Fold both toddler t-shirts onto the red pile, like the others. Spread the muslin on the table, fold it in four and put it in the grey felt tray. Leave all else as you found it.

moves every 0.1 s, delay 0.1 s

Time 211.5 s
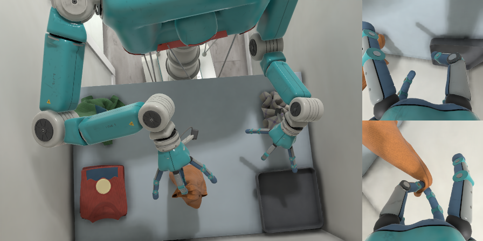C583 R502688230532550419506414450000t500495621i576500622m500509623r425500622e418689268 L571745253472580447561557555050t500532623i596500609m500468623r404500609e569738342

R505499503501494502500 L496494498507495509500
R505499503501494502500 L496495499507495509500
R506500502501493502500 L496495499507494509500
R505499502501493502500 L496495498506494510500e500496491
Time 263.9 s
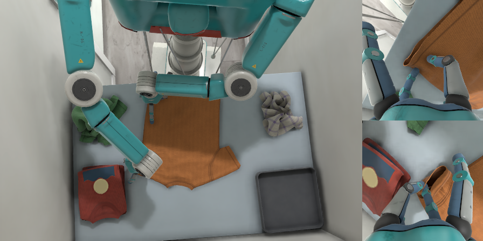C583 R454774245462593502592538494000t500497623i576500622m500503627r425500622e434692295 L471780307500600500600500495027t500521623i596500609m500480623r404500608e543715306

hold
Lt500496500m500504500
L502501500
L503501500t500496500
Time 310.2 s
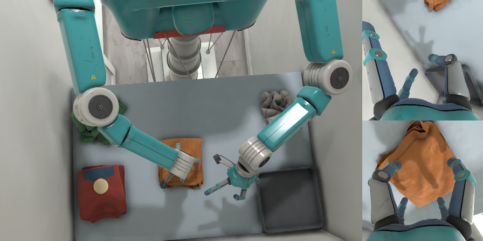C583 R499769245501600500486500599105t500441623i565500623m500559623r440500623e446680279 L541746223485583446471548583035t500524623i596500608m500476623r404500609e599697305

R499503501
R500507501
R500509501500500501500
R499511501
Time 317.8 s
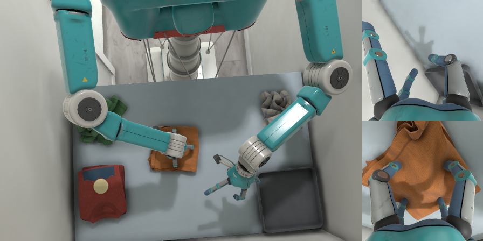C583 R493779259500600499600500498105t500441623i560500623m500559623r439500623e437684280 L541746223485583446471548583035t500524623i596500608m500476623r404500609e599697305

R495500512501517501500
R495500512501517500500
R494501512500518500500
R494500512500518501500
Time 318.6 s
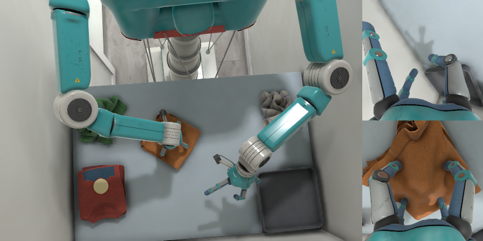C583 R489779268499600500586500449105t500441623i559500623m500559623r439500623e431684279 L541746223485583446471548583035t500524623i596500608m500476623r404500609e599697305

R494501514500518500500
R493500514501518500500
R493500515501518500500
R493500516500517500500
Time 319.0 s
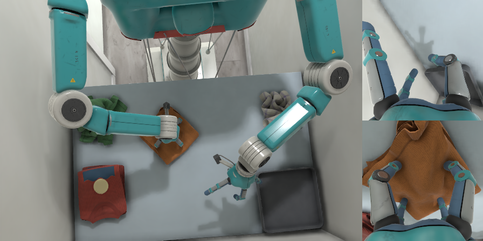C583 R487779273500600500570500429105t500441623i559500623m500559623r439500623e427685280 L541746223485583446471548583035t500524623i596500608m500476623r404500609e599697305

R492500516500517501500
R492500516501518501500
R492500517501518500500
R491500517500518500500
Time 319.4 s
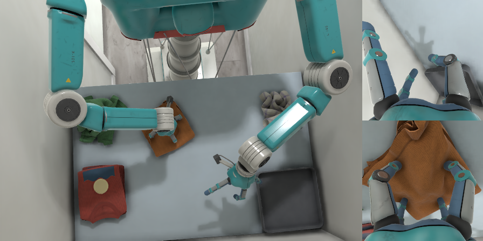C583 R484779280499600500550501413105t500441623i560500623m500559623r439500623e423686281 L541746223485583446471548583035t500524623i596500608m500476623r404500609e599697305

R491500517500517500500
R492501517500516500500
R492500515500515500500
R494500513500513500500
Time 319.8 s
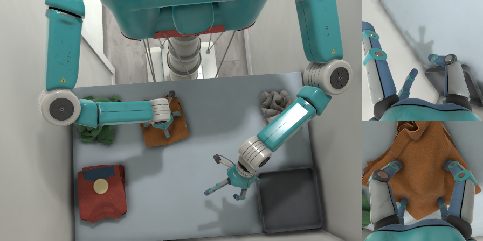C583 R481779285499600500531500405105t500441623i560500623m500559623r440500623e419688282 L541746223485583446471548583035t500524623i596500608m500476623r404500609e599697305

R495500510500509500500
R497500507501506500500
hold
hold
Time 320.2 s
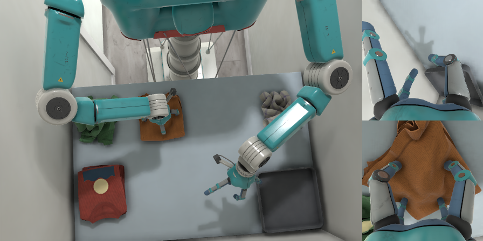C583 R480779288500600500519500402105t500441623i560500623m500559623r440500623e417689283 L541746223485583446471548583035t500524623i596500608m500476623r404500609e599697305

hold
hold
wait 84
R499494501t500506500i534500487m500492500r466500487
R499486501500500500500t500510500i536500485m500488500r464500485 L499499501501500501500
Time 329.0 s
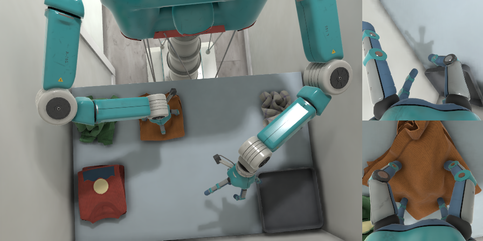C583 R480779288500600500519500402105t500441623i561500623m500559623r439500623e417689283 L541746223485583446471548583035t500524623i596500608m500476623r404500609e599697305

R501478500500499500500t500510500i531500486m500488500 L498500502
R502472499500498500500t500507500m500488500 L497501503501499500500
R504475498499498499500t500504500m500488500 L495502504503499500500
R505482496500498499500t500503500m500488500r498500499 L491503505505499500500
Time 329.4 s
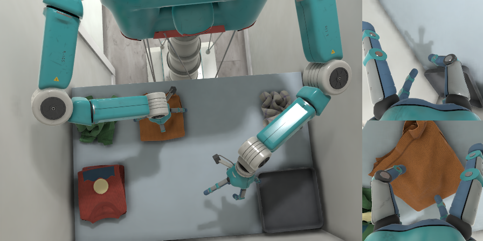C583 R480769288500600500521500402081t500451623i596500609m500546623r405500609e415683281 L540747224485584448470546583035t500524623i596500608m500476623r404500609e597697304

R507487490500497499500t500504500m500488500 L484505507507500500500
R509488484500496498500t500507500m500488500 L478507509508500500500
R512491480500496498500t500510500m500488500e509491496 L472509511508499499500
R514493476500497498500t500512500m500493500 L467510513508499499500
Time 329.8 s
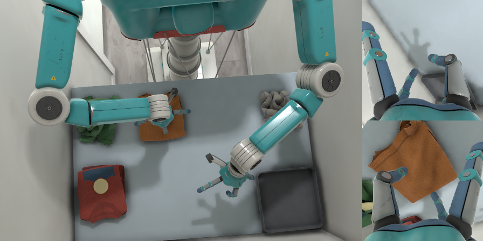C583 R484764283502600500526500403061t500457623i596500608m500532623r403500608e417679280 L533750227485589457470537588035t500524623i596500608m500476623r404500609e589697302

R515494474500497498500t500512500m500495500 L465511514507500500500
R514496475500497499500t500512500m500496500 L466511513506500500500e470500495
R512497480500498499500t500507498m500489497 L472508511505500500500
R509498486499498499500t500520491i498500502m500470484r503500502 L480504508503500500500
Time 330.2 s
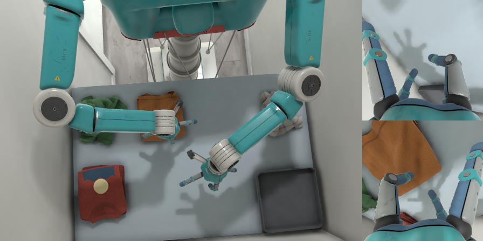C583 R490763272504600501530500405040t500471623i596500608m500525623r403500608e423679279 L518756232486593466470528591035t500524623i596500608m500476623r404500609e577698300

R505498493t500503499i499500500m500497499r501500500 L490502505
Rt500512496i498500501m500488494r501500501
Rt500494505i501500499m500516508r498500498 L500499501500500500500
R499499501i502500498
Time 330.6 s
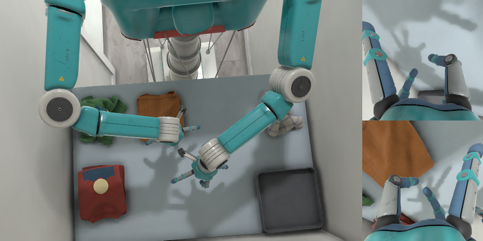C583 R492762269505600500531499405017t500481620i594500611m500511618r405500609e424679279 L514757234486594468470526592035t500524623i596500608m500476623r404500609e574698300

Ri502500498m500513505
Rt500497501i503500497r498500498
L500498501
R499499501i506500495r497500497
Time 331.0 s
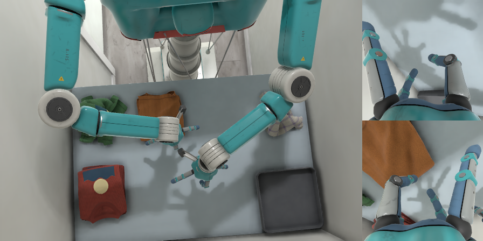C583 R492762269505600500531498405033t500477623i592500612m500523623r406500611e424679279 L514757234486594469470526592035t500524623i596500608m500476623r404500609e574698300

Rr497500497
Ri503500497r497500497
Ri502500498
hold
R501499501i503500497
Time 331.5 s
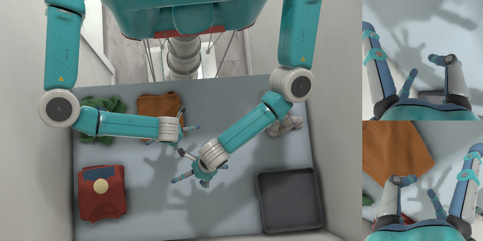C583 R491763269505600500531499405033t500476623i594500610m500523623r406500611e423679279 L514757234486594468470526592035t500524623i596500608m500476623r404500609e574698300

L501499501500499500500 B500500498
R502499501 L502499501 B500500496
L502498502 B501500493
R502498501500499500500 L502498502 B501500490
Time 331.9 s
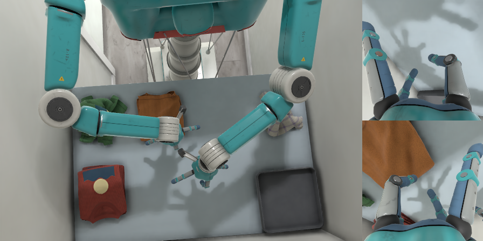C583 R492763269505600500531499405033t500476623i594500610m500523623r406500611e424679279 L514757234486594469470526592035t500524623i596500608m500476623r404500609e575698299

R502498502 L504498502500499500500 B501500488
R504498502500499500500 L506499503 B501499487
R506498501500498500500 L509499503500498500500 B501499485
R508499501500497500500 L511499503500497500500 B501498484
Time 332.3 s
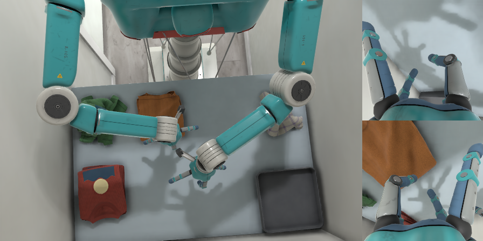C583 R490763269505600500529499404033t500476623i594500610m500523623r406500611e422679282 L512757234485594469471526592035t500524623i596500608m500476623r404500609e575699297

R509499501500497500500 L511498503500497500500 B501497483
R509499501500497500500 L513498503500497500500 B501497482
R510498501500497500500 L515499504500497500500 B501496481
R511498501500496500500 L516499504500496500500 B501495480
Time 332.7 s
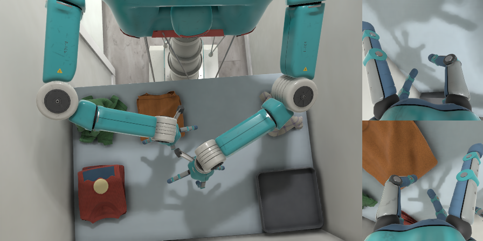C583 R489763269505600500528499404033t500476623i594500610m500523623r406500611e422680285 L511757234485594469472526592035t500524623i596500608m500476623r404500609e577700293

R512499500500496500500 L516498504500496500500 B501494479
R513499501500496500500 L517498504500496500500 B502493478
R513499501500496500500 L518499505500496500500 B502492477
R514499501500496500500 L519499504500496500500 B502491478
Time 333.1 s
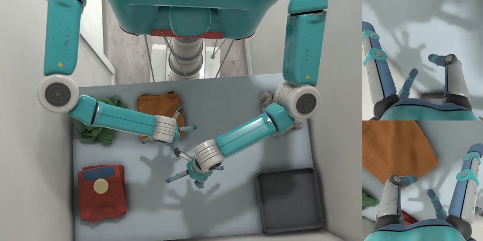C583 R488763269504600500528499404033t500476623i594500610m500523623r406500611e422681288 L510757234485594469473526593035t500524623i596500608m500476623r404500609e579701289

R515498501499495500500 L521499504500495500500 B502490477
R515498501499495500500 L520498505500495500500 B502489477
R515498500500495500500 L520498505500495500500e518499502 B502488477
R514498501500495500500 L520499505500495500500 B503487475
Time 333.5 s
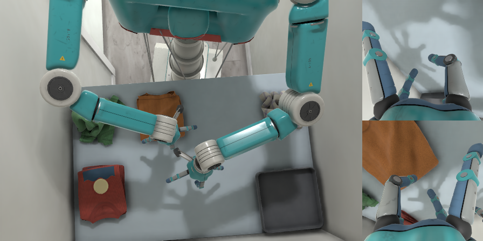C583 R489763269504600500528499404033t500476623i594500610m500523623r406500611e424682294 L510757234485594469472526593035t500524623i596500608m500476623r404500609e583702283

R514499501500496500500 L520499505500496500500 B503486476
R514499500500496500500e514499498 L520499504500496500500 B503485478
R516498501500495500500e515499498 L522499505500495499500 B503484477
R514498502500495500500e512500499 L520498505500495500500 B504483477
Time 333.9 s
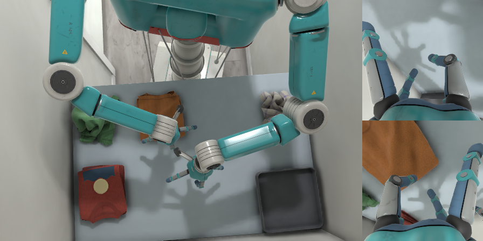C583 R489763269504600500528499404033t500476623i594500610m500523623r406500611e425682297 L510757234485594469473526593035t500524623i596500608m500476623r404500609e585702280

R513499501500496499500 L518498504500496500500 B504482479
R513499500500496500500 L518499504500496500500 B505481481
R514499501499496500500 L519498504500496500500 B505481481
R513499501499496500500 L516498504500496500500 B505480485
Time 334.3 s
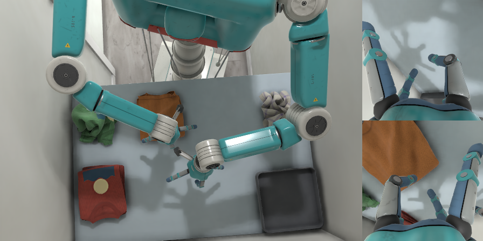C583 R489763270505600500528499404033t500476623i594500610m500523623r406500611e427683301 L511757234485594469473526593035t500524623i596500608m500476623r404500609e587703275

R512498500500496500500 L517499504500496500500 B505479486
R511498501500496500500 L515498504500496500500 B505478486
R509499501500497500500 L513499503500497500500 B505478490
R509499501500497500500 L512498503500497500500 B504477491
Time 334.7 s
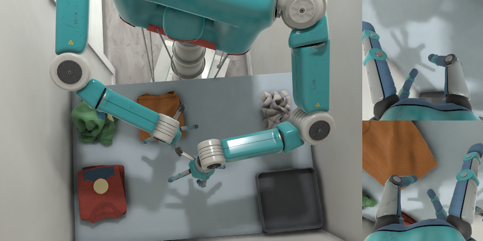C583 R490763270505600500529499404033t500476623i594500610m500523623r406500611e429683303 L512757234485594469471526592035t500524623i596500608m500476623r404500609e589703272

R507498501 L510498503 B504477492
R506498502500499500500 L508498503500498500500 B504477492
R503499500500499500500 L504499502 B504476495
R503499500500498500500 L505499501500499500500
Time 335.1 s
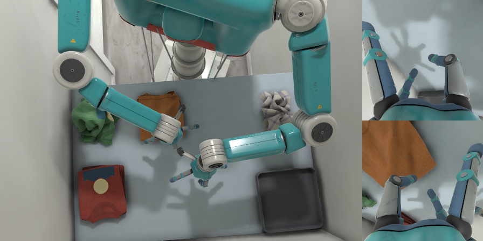C583 R491763270505600501530499405033t500476623i594500610m500523623r406500611e430683304 L513757235486594469470526592035t500524623i596500608m500476623r404500609e591703271

R503498501 L505499501499499500500
R503498502 L504498502
hold
R501499500
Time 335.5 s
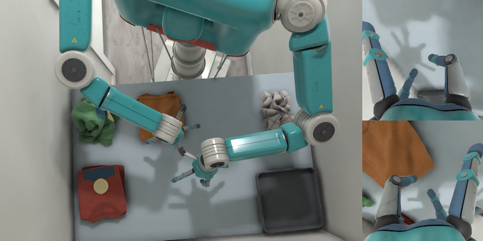C583 R492763270505600501531499405033t500476623i594500610m500523623r406500611e431684304 L515757235486594468470526591035t500524623i596500608m500476623r404500609e592703271

hold
L501499501
hold
hold
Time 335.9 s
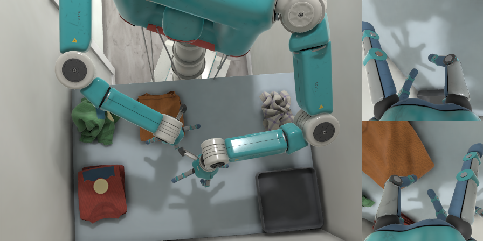C583 R492763270505600501531499405033t500476623i594500610m500523623r406500611e431684304 L515757235486594468470526592035t500524623i596500608m500476623r404500609e592703271

R499499501t500501500i502500498r498500498 L500499501m500501500 B500500500
R492499500t500503499m500496499 L498499504501500500500t500497499m500504498
R483498501500499500500t500511496i499500500m500486494r499500499 L495499509503500500500t500489496i498500502m500517493r502500502
R474499499500498499500t500503499i502500498m500496499r497500498 L493502511505499500500t500498499i499500500m500504498r501500500
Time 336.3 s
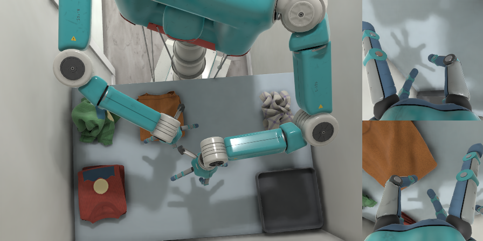C583 R489762270505600500531499405030t500478623i594500610m500522623r407500611e430684305 L514757237486594469470525592031t500523622i596500608m500478622r404500609e591703271

R466501496500498498500t500510496i501500499m500487494r499500499 L490505514507499500500t500490496i498500502m500515494r502500501
R463502498500497498500t500499501i504500497m500502502r497500497 L488506521509499499500t500503503i501500499m500493504r499500499
R465502500499497498500t500496502m500506503 L486506526509499499500t500497499i501500499m500504499r498500499
R473503500 L486507527509500500500t500505503i503500497m500491504r498500498
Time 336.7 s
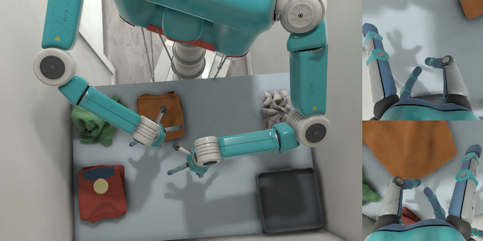C583 R475764268507600501535498406015t500485621i593500611m500513620r405500610e418683307 L509760243487597480469515594017t500517621i594500611m500487620r407500612e588706272

R482504500500499499500i502500498 L486509527509500500500r497500497
R489505500 L486509530507500500500t500504502
R493505501 L486509535506500500500i502500498
R496507502e501502500 L487509536505500500500
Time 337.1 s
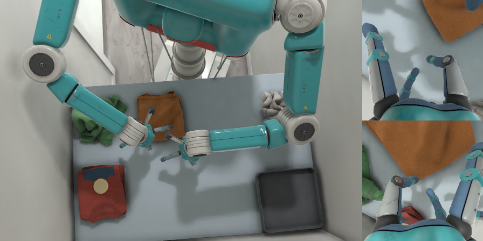C583 R468766268509600501536497407028t500480623i596500609m500521623r404500609e411685309 L502765258487599493468503595027t500520623i594500611m500480623r404500609e581711274

R498509502 L489511534505500499500
R499511501 L491514528
R499513501 L492516521502500500500i502500498e493509506
R500512501 L494515514
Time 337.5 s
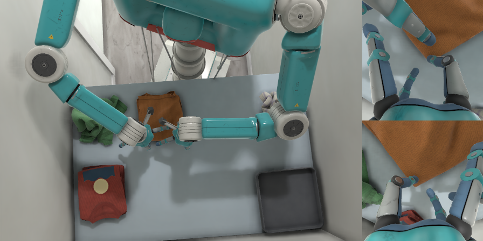C583 R467772268509600501536498407028t500480623i596500609m500521623r404500608e412687310 L498771270488599498468498595028t500521623i593500611m500480623r404500608e577716278

R501510501 L497511508
R501505501 L499506504i502500498
hold
Li502500498
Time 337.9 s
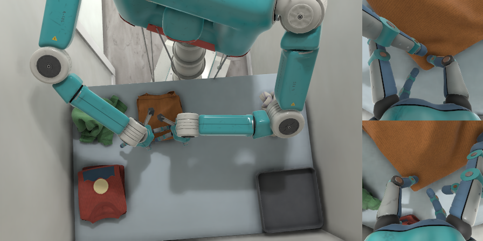C583 R467775268509600501536497407028t500480623i596500609m500521623r404500608e413689310 L497775272488599499468498595028t500521623i592500612m500480623r404500608e576718279

L500498501i504500496
Li505500496
hold
R500498500
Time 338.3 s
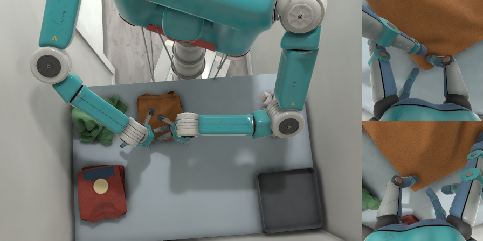C583 R467775268509600501536497407028t500480623i596500609m500521623r404500608e413689310 L497775272488599499468498595028t500521623i593500612m500480623r404500608e576718279

hold
hold
hold
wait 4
Re500505502
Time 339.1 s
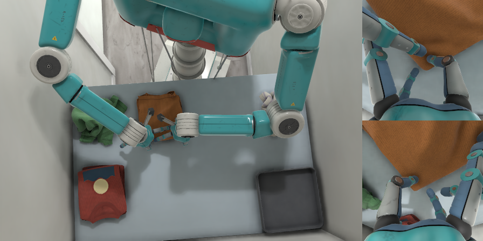C583 R467774268509600501536497407028t500480623i596500609m500521623r404500608e413689310 L497775272488599499468498595028t500521623i596500609m500480623r404500608e576718279

Re497518509
Re497528514
R500500501e499532516
Re503532517
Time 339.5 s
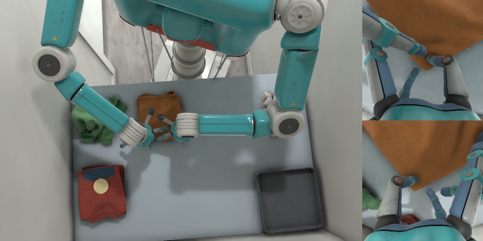C583 R467774268509600501536497407028t500480623i596500609m500521623r404500608e412699315 L497775272488599499468498595028t500521623i596500609m500480623r404500608e576718279

Re506532517
R500499501e509530517
Re512529517
Re515527517
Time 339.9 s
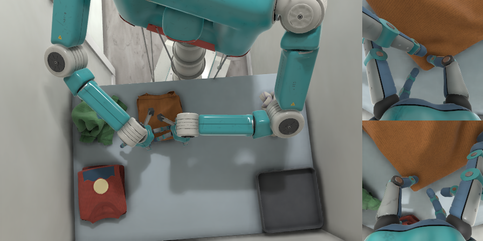C583 R467774268509600501536497407028t500480623i596500608m500521623r404500608e414709321 L497775272488599499468497595028t500521623i596500609m500480623r404500608e576718279

R501499502e518525517
Re521523516
Re524521515
Re526519514
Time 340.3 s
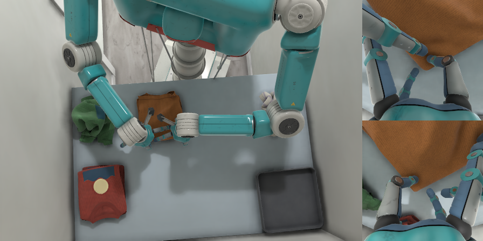C583 R467774268509600500536497407028t500480623i596500608m500521623r404500608e421720328 L497775272488599499468498595028t500521623i596500609m500480623r404500608e576718279

Re527516513
Re527513512
hold
Re507503502
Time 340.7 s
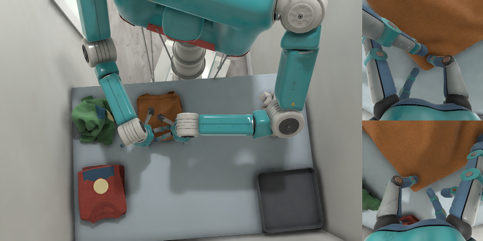C583 R467774268509600500536497407028t500480623i596500608m500521623r404500608e434728334 L497775272488599499468498595028t500521623i596500609m500480623r404500608e576718279

hold
R501499501500499500500
hold
R500500501 L500499500
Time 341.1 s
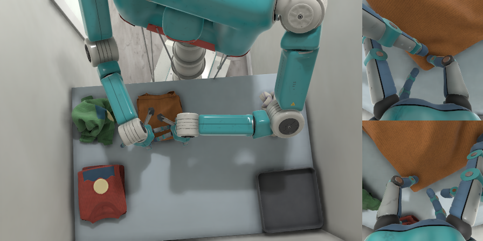C583 R467774268509600500537497407028t500480623i596500608m500521623r404500608e434728335 L497775272488599499468497595028t500521623i596500609m500480623r404500608e576718279

R500502501 L500502500
R500505501 L500504501
R500505501 L501505501
R500505501 L501505501
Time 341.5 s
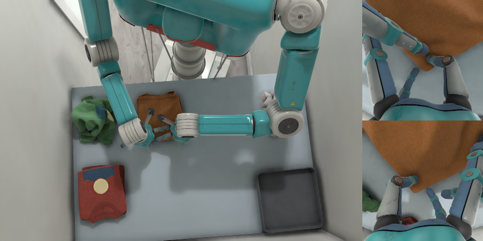C583 R467776268509600500537497407028t500480623i596500608m500521623r404500608e434728335 L497776272488599499468497595028t500521623i596500609m500480623r404500608e576718279

R500505501 L500505501501501500500
R500505501501500501500 L500504501
L500502500500500500500
R500500501500500500500
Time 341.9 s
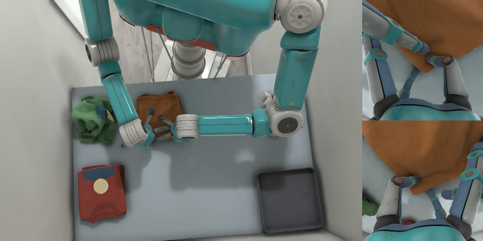C583 R467779268508600501537498407027t500480623i596500608m500521623r404500608e435728335 L497778272488599499469497595027t500521623i596500609m500480623r404500608e575719280

Rt500499501
hold
Rt500498501
hold
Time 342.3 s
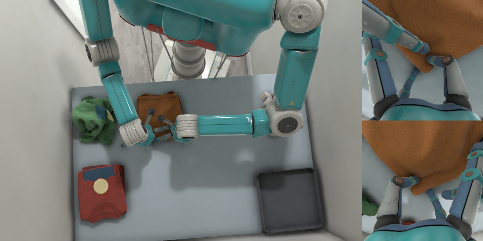C583 R467779268508600501537498407027t500481623i596500608m500521623r404500608e435728335 L497778272488599499469497595027t500520623i596500609m500480623r404500608e575719280

Rt500497501
hold
L501500501
R500500500
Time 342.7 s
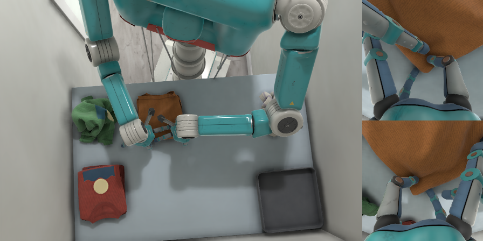C583 R467779268508600501537498407027t500480623i596500608m500521623r404500608e435728335 L497778272488599499469497595027t500520623i596500609m500480623r404500608e575719280

R500501500t500497501 L500501501
hold
R500501501
L500500500t500501501
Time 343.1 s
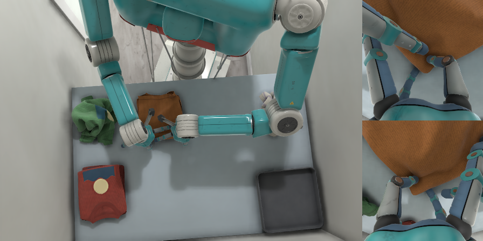C583 R467779268508600501537498407028t500480623i596500608m500521623r404500608e435728335 L497779272488599499469497595027t500520623i596500609m500480623r404500608e575719280

L500501500
R500501501 Lt500502501
hold
hold
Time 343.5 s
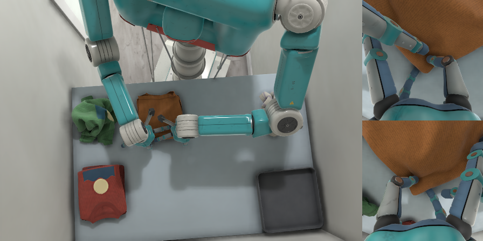C583 R467779268508600501537498407028t500480623i596500608m500521623r404500608e435728335 L497779272488599499469497595027t500520623i596500609m500480623r404500608e575719280

Rt500497502
hold
hold
Rt500499501m500499500 Lt500500501m500501501
